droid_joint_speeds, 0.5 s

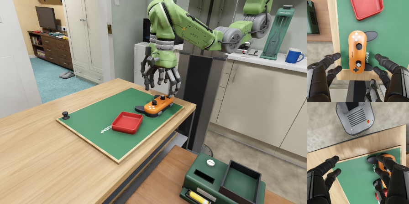R joints -19 -52 76 91 115 154 66, 330 -112 93, 1 0 -100, 37 93 0, 90, tips 18 -53 147, 18 53 147, -18 53 147, -18 -53 147. L joints -33 -13 71 54 122 145 -122, 434 -31 92, 0 0 -100, -13 -99 0, 82, tips 18 49 147, 18 -49 147, -18 -49 147, -18 49 147. Torso joints 763. Base. Camera 970 197 346, -80 -38 -47, -46 89 6

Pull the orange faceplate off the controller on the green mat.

[-0.02, 0.26, -0.49, 0.12, 0.24, -0.29, 0.27, 0.29, 0.000, 0.000, 0.000, 0.000, 0.000, 0.000, 0.000, 0.000, 0.000, 0.000, 0.000, 0.000, 0.01, 0.06, -0.31, 0.11, 0.22, -0.30, 0.20, 0.45, 0.000, 0.000, 0.000, 0.000, 0.007, 0.000, 0.000, 0.007, 0.000, 0.000, -0.007, 0.000, 0.000, 0.000, 0.000, 0.000]
